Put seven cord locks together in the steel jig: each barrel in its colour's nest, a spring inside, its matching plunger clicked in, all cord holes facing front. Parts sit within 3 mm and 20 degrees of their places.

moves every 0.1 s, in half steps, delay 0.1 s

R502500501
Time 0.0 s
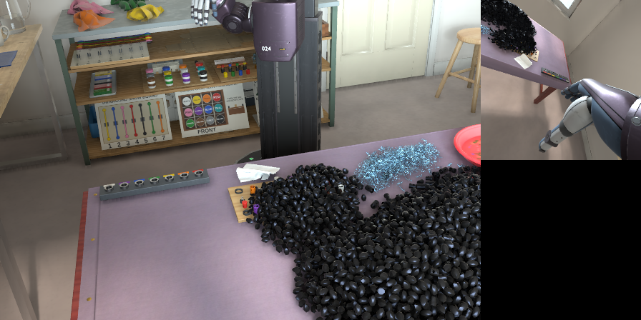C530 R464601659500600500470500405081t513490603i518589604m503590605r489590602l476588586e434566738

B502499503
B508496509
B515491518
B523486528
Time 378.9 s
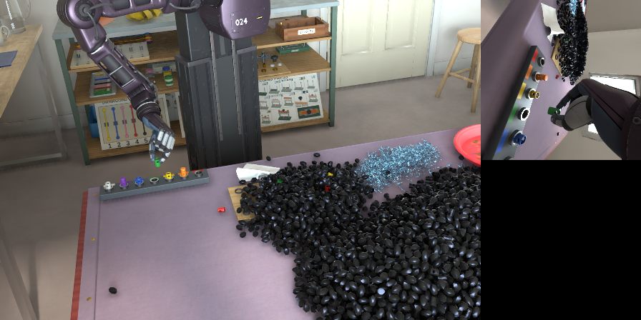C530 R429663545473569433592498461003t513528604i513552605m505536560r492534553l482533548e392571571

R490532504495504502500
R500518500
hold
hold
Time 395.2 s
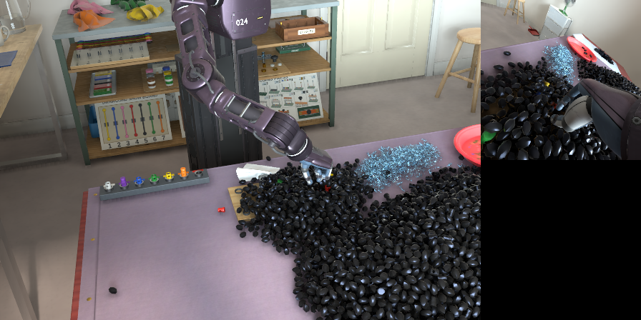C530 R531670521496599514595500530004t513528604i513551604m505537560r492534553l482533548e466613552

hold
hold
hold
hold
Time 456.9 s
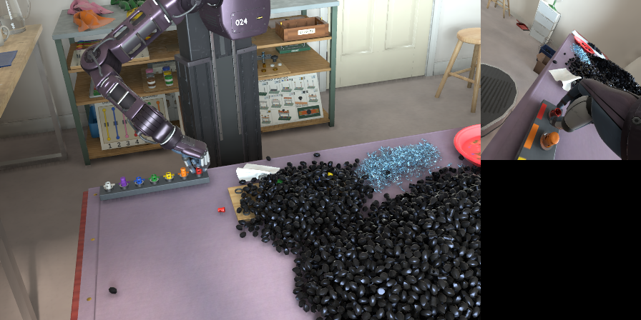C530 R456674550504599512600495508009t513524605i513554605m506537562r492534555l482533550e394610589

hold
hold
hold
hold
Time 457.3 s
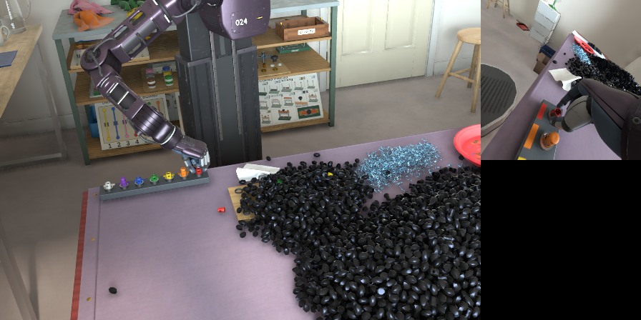C530 R456674550504599512600495508009t513524605i513554605m506537562r492534555l482533550e394610589

hold
hold
hold
hold
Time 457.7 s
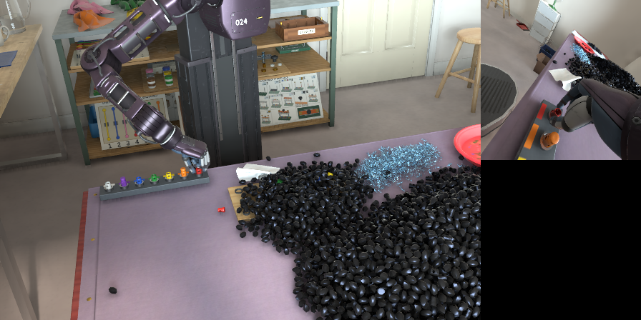C530 R456674550504599512600495508009t513524605i513554605m506537562r492534555l482533550e394610589

R502492501
R502484501
R502474501500498500500
R503468499500500500500i500499500
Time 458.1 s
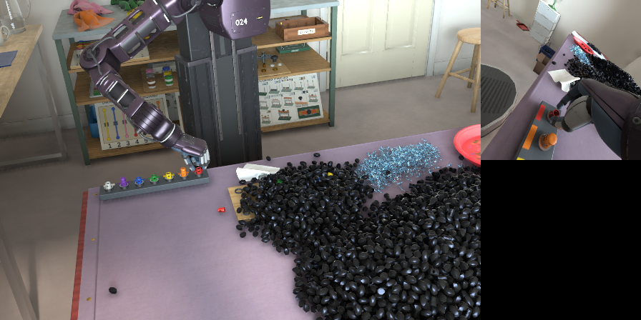C530 R456672550504599512600495508009t513524605i513554605m506537562r492534555l482533550e393608589

R512460498500506500500
R525456498499514502500
R553466494499524502500
R576480491498532504500t500501500
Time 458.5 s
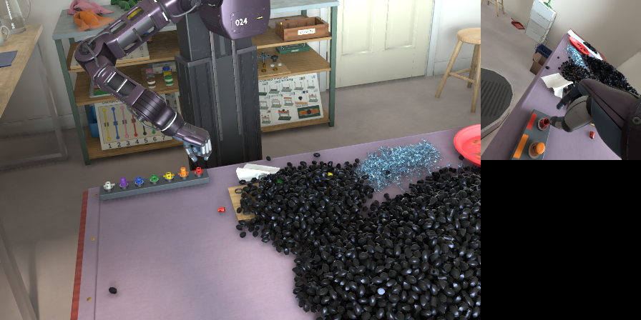C530 R461664549504599511600496499008t513524605i513553605m506537562r492534555l482533550e392605587

R590490488498538504500
R594496488497540503500
R598498489497540501500
R598498489497540501500
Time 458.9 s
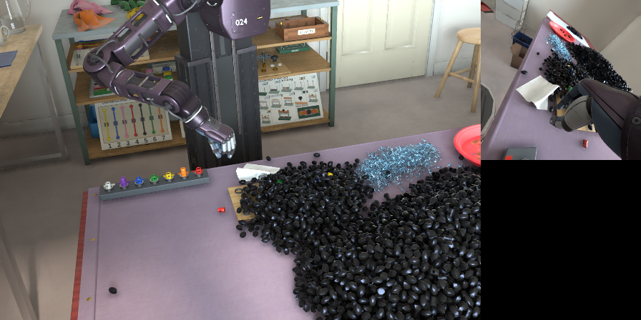C530 R482663546504600509595499470008t513525605i513553605m506537562r492534556l482533550e400614583

R596500489497540503500
R596500489497540503500
R596498489497540503500
R596498489497540503500e599554486
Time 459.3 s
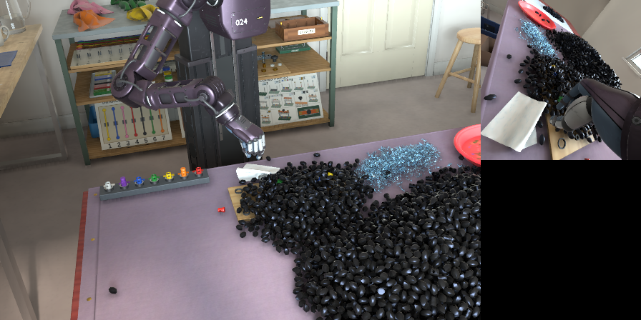C530 R499663544504600506585500447007t513525605i513553605m506537562r492534556l482533550e418630582

R595498491497540503500e593530470
R593498490497540503500e590512458
R594498488497540503500e593504459
R593500490497538503500e598494455
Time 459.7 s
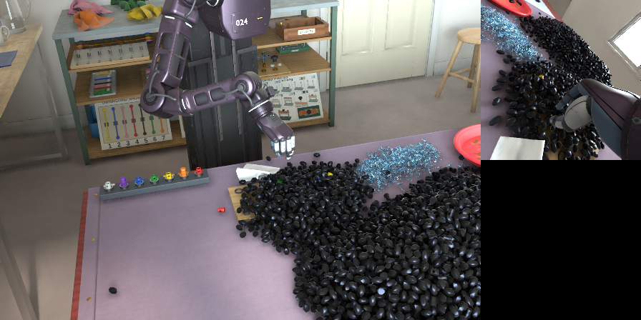C530 R518663541503600504567501426007t513525605i513553605m506537562r492534556l482533550e437635575

R592500493497536503500e585454419
R583500494497532503500e577406385
R572506489498532504500e582388389
R564514488499532502500e590404425
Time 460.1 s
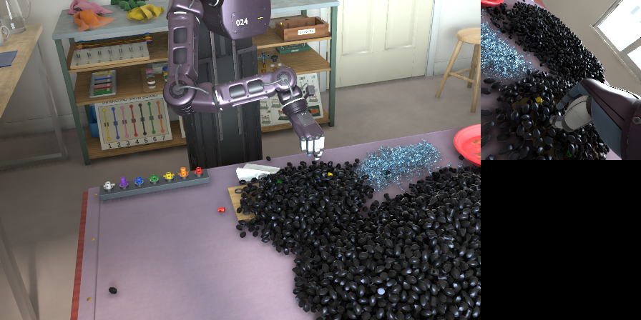C530 R535663539501600501547500412007t513525605i513553605m506537562r492534556l482533550e455620556

R549520493499526502500e577438463
R527526498499516502500e550468484
R508524501e521488496
R501512503e507496499
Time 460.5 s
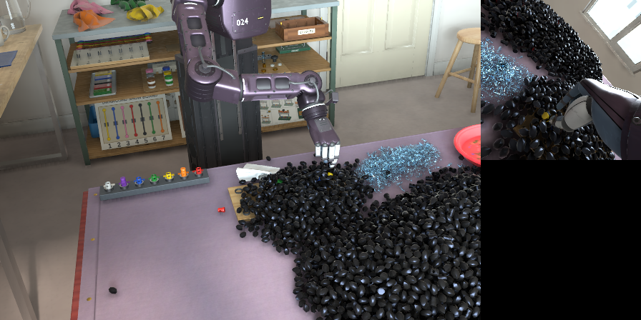C530 R542668537500600500536500407007t513525605i513553605m506537562r492534556l482533550e466612551

R501502503
R501500503500500500500
hold
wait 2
R502504505491488505500
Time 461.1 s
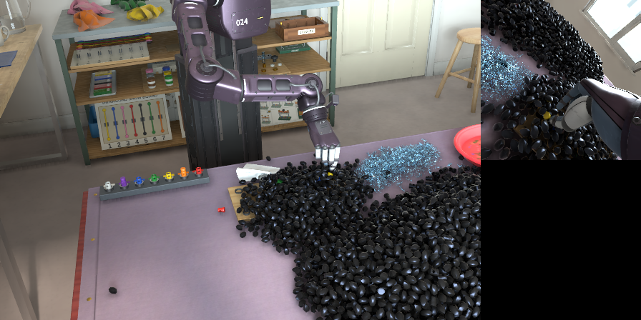C530 R542669537500600500536501407007t513525605i513553605m506537562r492534556l482533550e467611551

R506510507483476508500
R508514508478470510500
R508514508477470512500
R505514509477470512500
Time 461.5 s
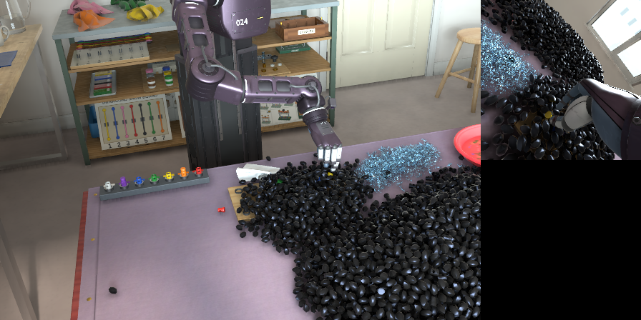C530 R542671538495599489550493414007t513525605i513553605m506537562r492534556l482533550e468612551

R503514508478472510500
R502512505487482505500
R501510503
R502508501
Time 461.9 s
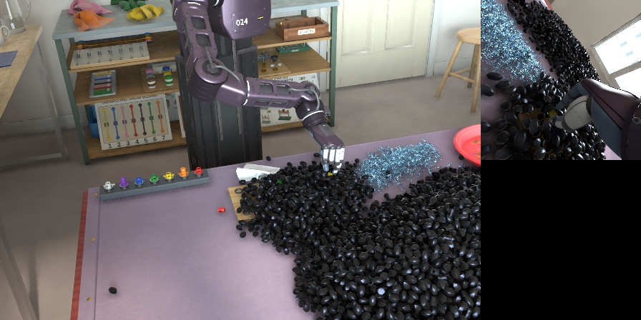C530 R543673538492597476564487424007t513526605i513553605m506537562r492534556l482533550e468612552

R501508503500500500500
R501508503
R499510502t500499500
hold
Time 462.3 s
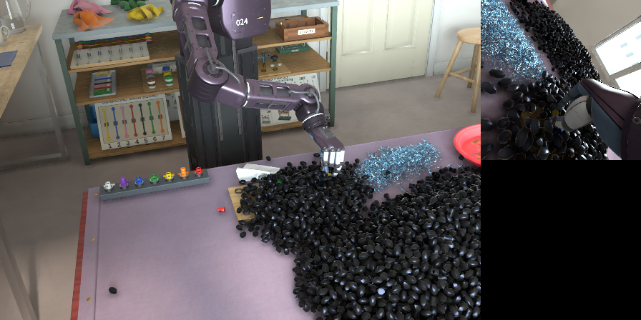C530 R543675538492597476564487424007t513526605i513553605m506537562r492534556l482533550e469613552

Rt500499499
hold
hold
hold
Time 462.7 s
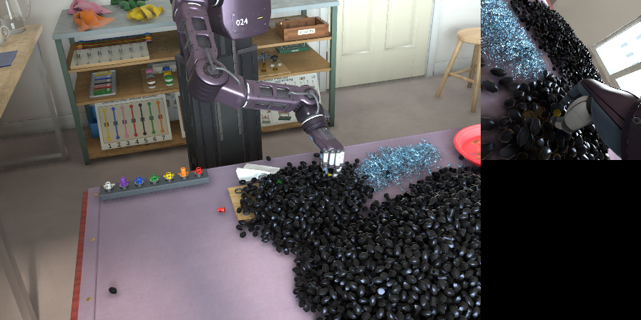C530 R543676538492597476564487424008t513525604i513553605m506537562r492534556l482533550e469613552

hold
Rt500500501
hold
hold
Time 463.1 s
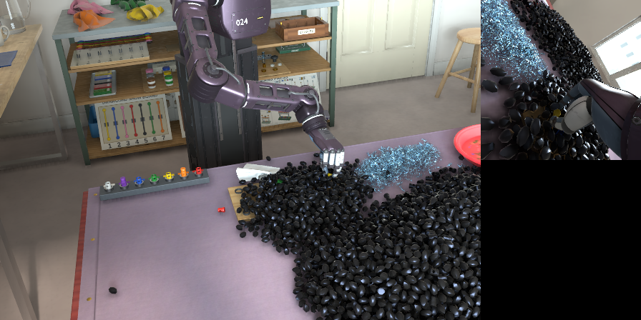C530 R543676538492597476564487424008t513525604i513553605m506537562r492534556l482533550e469613552

hold
hold
hold
hold
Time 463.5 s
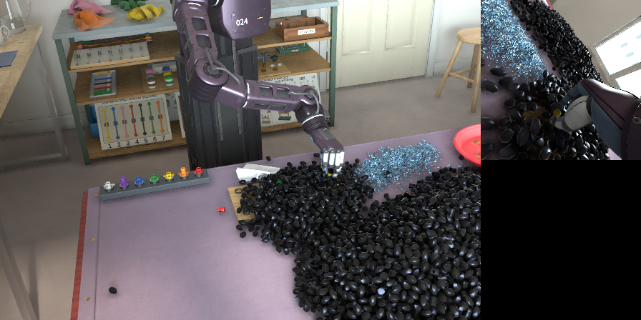C530 R543676538492597476564487424008t513525605i513553605m506537562r492534556l482533550e469613552

hold
hold
hold
hold
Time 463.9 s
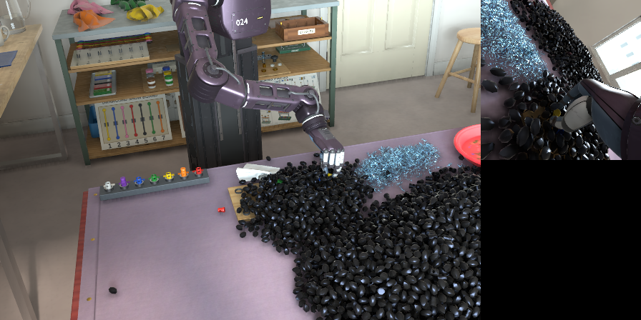C530 R543676538492597476564487424008t513525605i513553605m506537562r492534556l482533550e469613552

hold
hold
Rt500501500
hold
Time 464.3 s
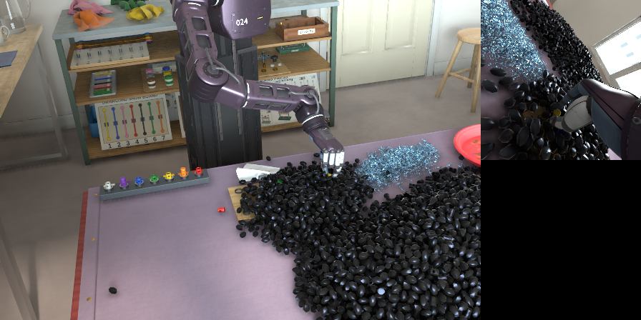C530 R543676538492597476564487424008t513525605i513553605m506537562r492534556l482533550e469613552

hold
hold
Rt499499500
hold
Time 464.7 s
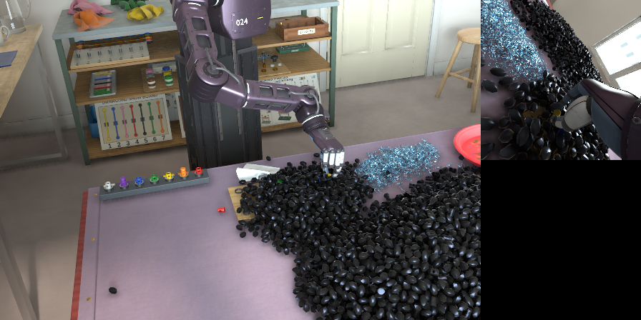C530 R543676538492597476564487424007t513526605i513553605m506537562r492534556l482533550e469613552

hold
hold
R500502500t500498500i500501500
R501502498t500505500i500495500
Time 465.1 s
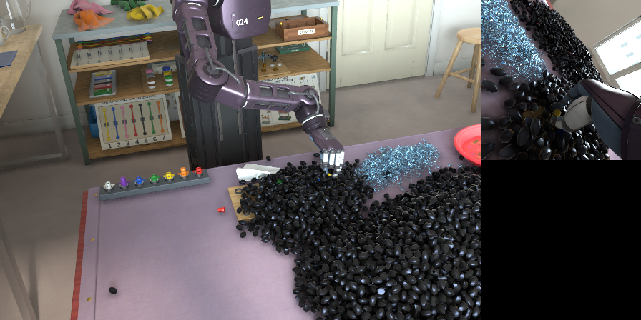C530 R543676538492597476564487424007t512525604i513553605m506537562r492534556l482533550e468613552

R501502498
R500502500
Ri501496499
Rt501503499i501495499m500500499r500500499
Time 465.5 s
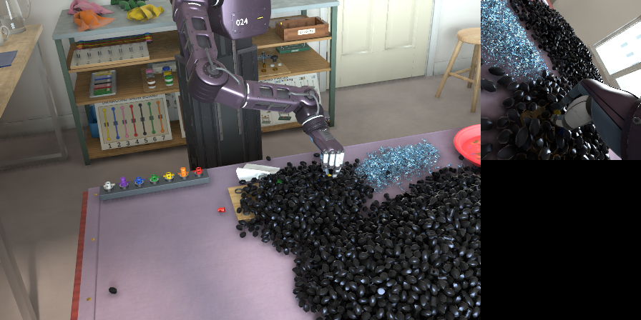C530 R543676538492597476564487424004t512528605i513551606m506537562r492534556l482533550e468614552

Rr500500498l500500499
Rm500500498
Rt500504499l500500499
hold
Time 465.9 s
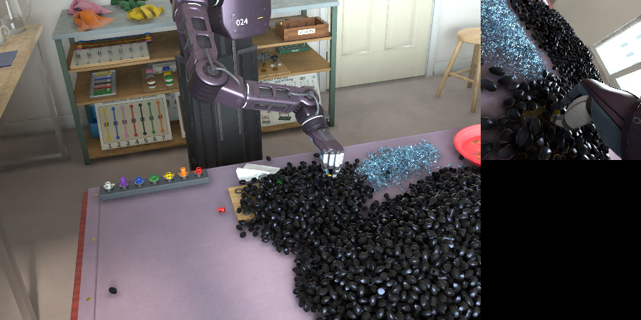C530 R543676538492597476564487424004t513528605i513550606m506537561r492534554l482533549e468614552

hold
hold
hold
hold
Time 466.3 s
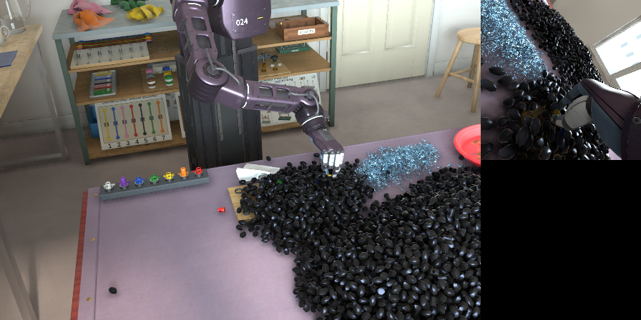C530 R543676538492597476564487424003t512528605i513550606m506537560r492534554l482533549e468614552

hold
hold
hold
hold
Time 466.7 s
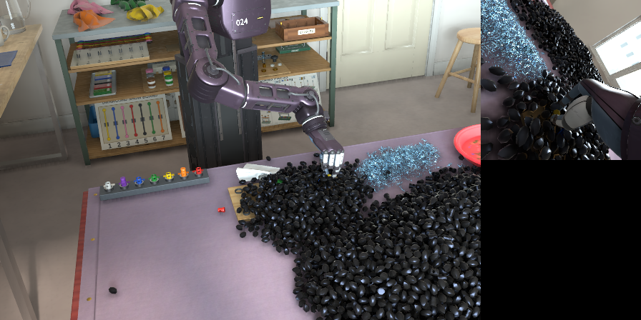C530 R543676538492597476564487424003t512528605i513550606m506537560r492534554l482533549e468614552

hold
hold
hold
hold
